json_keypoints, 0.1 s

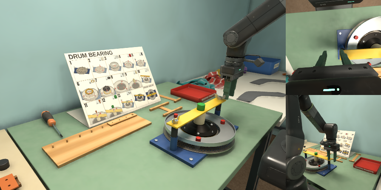R 357 -37 971, 0 0 -100, 0 100 0, 44. Base. Camera 76 754 1239, 65 -68 -34, -72 -70 2
{"arm": {"points": [356.9, -37.2, 1090.7, 356.8, -68.9, 970.7, 356.5, -5.4, 970.7]}, "base": [0.0, 0.0, 0.000]}

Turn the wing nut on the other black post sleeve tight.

{"arm": {"points": [351.7, -21.3, 1090.3, 351.4, -53.1, 970.3, 351.0, 10.6, 970.3]}, "base": [-0.1, 0.0, 0.000]}
